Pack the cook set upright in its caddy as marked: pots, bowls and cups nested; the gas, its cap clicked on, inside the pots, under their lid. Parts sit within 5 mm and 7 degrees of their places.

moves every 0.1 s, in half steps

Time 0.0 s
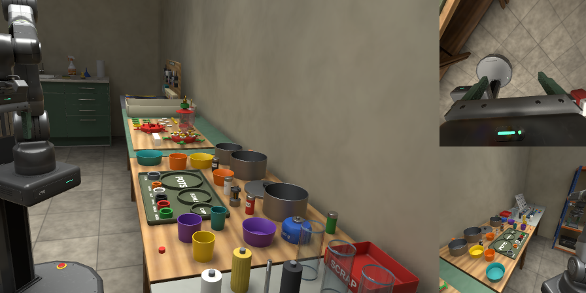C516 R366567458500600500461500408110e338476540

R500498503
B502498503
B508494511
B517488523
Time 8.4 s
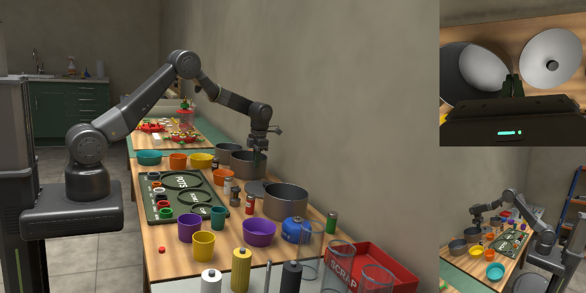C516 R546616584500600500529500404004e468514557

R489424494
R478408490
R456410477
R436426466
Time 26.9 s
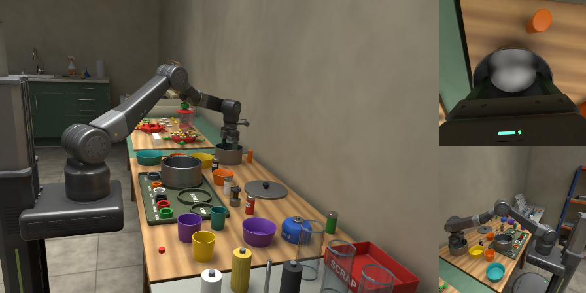C516 R519625644500600500546500411099e454530589

hold
hold
R497474497
R496450495
R486426478
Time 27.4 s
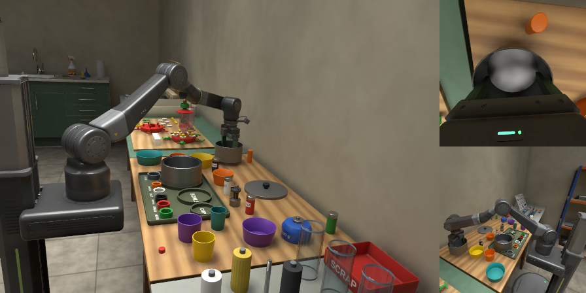C516 R519622644500600500546500411099e453528587

R473420457
R461422436
R453438424
R448452415
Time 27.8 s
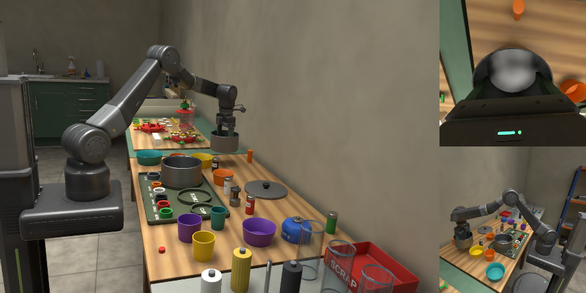C516 R512605632500600500546500411099e446510577

R445460412
R443466409
R441470408
R443476407
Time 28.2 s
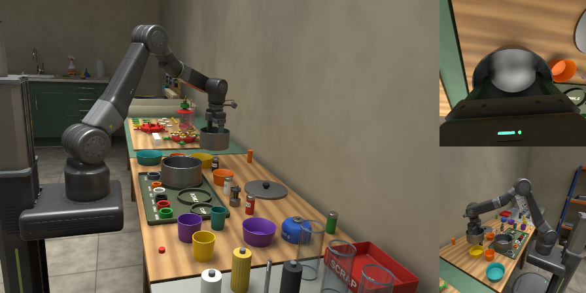C516 R499598613501600500546500411099e436494563

R443480407
R441484408
R440486406
R440490406
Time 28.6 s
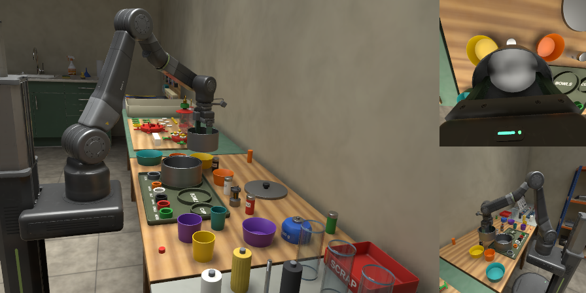C516 R487595594500600500546500411099e425483548

R440494406
R441500408
R444504411
R456510427
